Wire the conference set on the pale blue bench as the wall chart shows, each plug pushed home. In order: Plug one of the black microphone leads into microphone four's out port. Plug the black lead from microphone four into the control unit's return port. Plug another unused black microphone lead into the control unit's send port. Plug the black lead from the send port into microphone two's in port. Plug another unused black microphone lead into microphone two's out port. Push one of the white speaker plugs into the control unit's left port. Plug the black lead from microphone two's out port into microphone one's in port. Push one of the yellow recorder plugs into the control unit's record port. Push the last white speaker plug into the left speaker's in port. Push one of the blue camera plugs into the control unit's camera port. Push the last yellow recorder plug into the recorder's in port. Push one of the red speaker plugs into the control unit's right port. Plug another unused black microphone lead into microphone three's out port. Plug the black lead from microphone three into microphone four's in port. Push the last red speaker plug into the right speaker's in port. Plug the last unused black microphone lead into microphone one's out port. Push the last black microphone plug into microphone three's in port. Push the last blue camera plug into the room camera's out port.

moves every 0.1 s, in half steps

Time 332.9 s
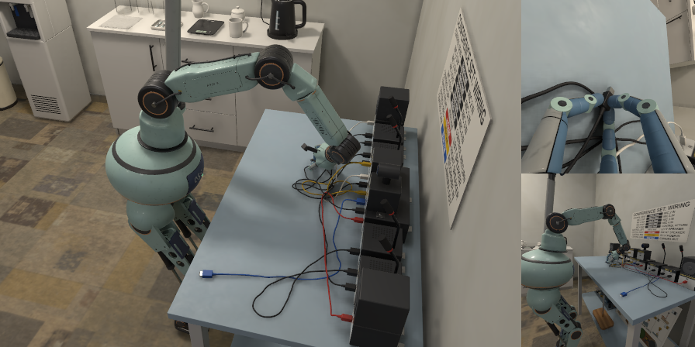C539 R553750584477569568571464561009t500484644i506503642m489508644e511642551

R499440488502514499500t500507498i494497497m509493495
R497424475503526500500t500504499i501501502m504494498
R494416450504538502500t500503499i502502502m502495498
R492418427506548501500t500504498i501501501m503494497
R493434411507554500500t500508496i495497497m509491494
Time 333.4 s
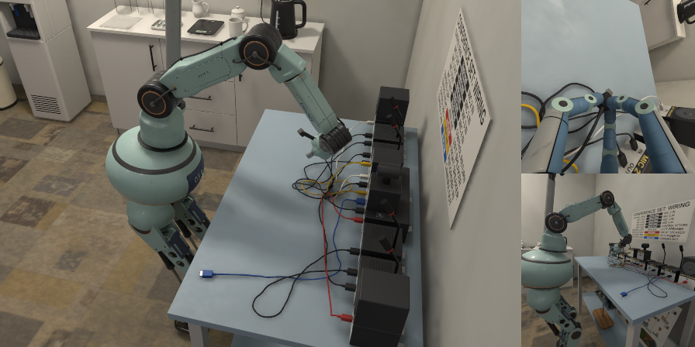C539 R553730574497568574585463537008t500483645i505503642m490510644e499623545

R492454407507554500500t500509496i493496496
R494470409507554500500t500511496i492495495m511490494
R495480410506556498500m510491494
R493488411506556498500
R493492414503554498500t500510495
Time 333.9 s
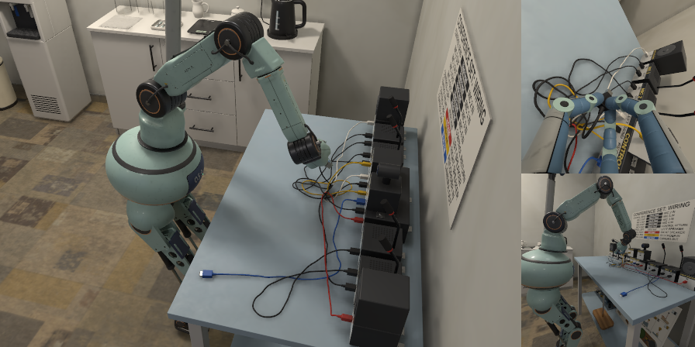C539 R552722548537562569591460487006t500484646i504502642m491509645e486612533

R494498413503556498500m510490493
R494502416505556497500t500511494m511490492
R494504416504556495500t500513493i490495493m513488491
R495506415504556495500t500515492i488493491m515487489
R495512415502556496500m516487488
